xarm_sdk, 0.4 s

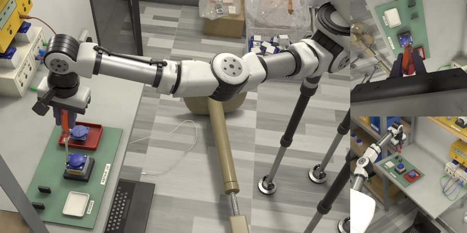R 966 1 259, 17 -1 -98, 87 -47 16, 22. Base. Camera 883 662 1066, -18 -59 -79, -96 29 0
arm.set_servo_cartesian([966.0, 1.3, 259.4, 170.8, -4.1, 62.0])
arm.set_gripper_position(172)
base.move(0.0, 0.0, 0.0)

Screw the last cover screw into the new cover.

arm.set_servo_cartesian([968.0, 2.2, 259.3, 171.7, 4.8, 113.5])
arm.set_gripper_position(3)
